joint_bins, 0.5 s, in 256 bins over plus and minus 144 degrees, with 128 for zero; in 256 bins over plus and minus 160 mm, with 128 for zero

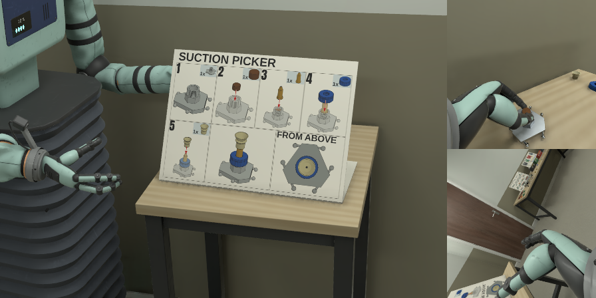R joints -28 19 -8 132 24 -18 112, 362 -220 191, 69 71 10, 69 -61 -40, 81, tips 13 -10 103, 18 89 104, 3 90 105. L joints 0 10 -9 107 -9 -91 143, 435 336 43, 62 1 -79, 2 -100 0, 5, tips 14 -27 105, 13 -51 105, 6 -37 55. Torso joints 292. Base. Camera 1040 -1273 827, -34 82 -45, 93 36 -5

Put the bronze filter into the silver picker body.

128 128 128 128 128 128 128 255 128 128 128 128 128 128 128 128 128 128 128 128 128 128 128 128 19 128 133 129 127 123 129 128 128 128 128 128 128 128
